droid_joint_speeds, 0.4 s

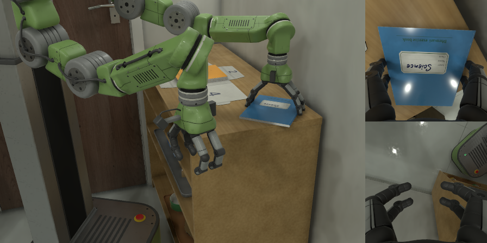R joints 20 0 59 54 117 152 -40, 511 -354 75, 0 0 -100, -73 68 0, 55, tips 18 -35 135, 18 35 135, -18 36 136, -18 -36 136. L joints -7 41 21 30 143 112 -43, 660 126 6, 0 0 -100, 97 -23 0, 126, tips 18 84 140, 18 -85 140, -18 -85 140, -18 84 140. Torso joints 652. Base. Camera 694 -1083 545, -25 86 -44, 97 25 -5

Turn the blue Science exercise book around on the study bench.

[0.00, 0.00, 0.00, 0.00, 0.00, 0.00, 0.00, 0.57, 0.000, 0.000, 0.000, 0.000, 0.000, 0.000, 0.000, 0.000, 0.000, 0.000, 0.000, 0.000, -0.03, -0.11, 0.00, 0.20, -0.08, 0.14, 1.06, 0.00, 0.000, 0.000, 0.000, 0.000, 0.000, 0.000, 0.000, 0.000, 0.000, 0.000, 0.000, 0.000, 0.000, 0.000, 0.000, 0.000]
